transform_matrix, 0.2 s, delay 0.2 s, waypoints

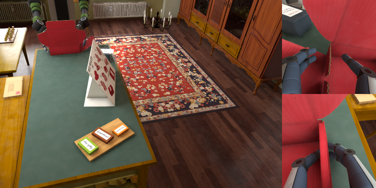R 592 -125 25, 66 -3 -75, 0 -100 3, 3, tips 0 -17 144, 12 3 147, -12 4 141. L 584 122 72, 83 -3 -56, 4 -99 12, 66, tips 0 42 146, 12 -41 147, -12 -41 146. Base. Camera 2434 101 942, -75 25 -61, 27 96 6
right matrix: 0.747 -0.004 0.665 0.592 0.020 -0.999 -0.028 -0.125 0.665 0.035 -0.746 0.025; gripper: 0.003; thumb: 0.000 -0.017 0.144; index: 0.012 0.003 0.147; middle: -0.012 0.004 0.141
left matrix: 0.556 0.040 0.830 0.584 0.118 -0.993 -0.031 0.122 0.822 0.115 -0.557 0.072; gripper: 0.066; thumb: 0.000 0.042 0.146; index: 0.012 -0.041 0.147; middle: -0.012 -0.041 0.146
base: 0.000 0.000 0.000

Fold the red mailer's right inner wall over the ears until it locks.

right matrix: 0.730 -0.005 0.684 0.592 0.025 -0.999 -0.033 -0.126 0.683 0.041 -0.729 0.023; gripper: 0.000; thumb: 0.000 0.011 0.129; index: 0.012 -0.024 0.131; middle: -0.012 -0.005 0.136
left matrix: 0.552 0.034 0.833 0.581 0.114 -0.993 -0.035 0.122 0.826 0.114 -0.552 0.079; gripper: 0.065; middle: -0.012 -0.041 0.147
base: 0.000 -0.001 0.000
